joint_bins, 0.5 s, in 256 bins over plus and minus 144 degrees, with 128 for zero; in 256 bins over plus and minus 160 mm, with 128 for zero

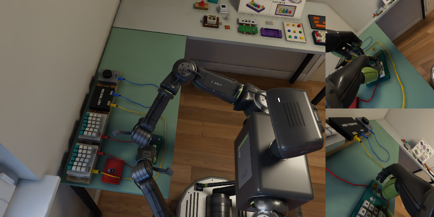R joints 102 17 -117 89 87 -104 156, 487 -165 65, -1 -4 -100, 2 -100 4, 23, tips 15 28 124, 23 66 126, 6 66 125, -10 40 66, -22 39 59. L joints 45 12 -48 92 68 -76 -34, 439 -65 16, -1 -12 -99, -2 99 -12, 0, tips 33 -78 94, 26 -102 124, 6 -40 64, -10 -38 59, -22 -38 55. Torso joints 401. Base. Camera 379 390 1140, 3 -55 -84, -99 -12 4

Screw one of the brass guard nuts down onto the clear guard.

128 128 128 129 128 128 128 61 128 128 128 128 128 128 128 128 128 128 128 128 128 128 128 128 128 128 128 128 128 128 0 128 128 128 131 120 126 128 128 128 128 128 128 128 128 128 128 128 128 128
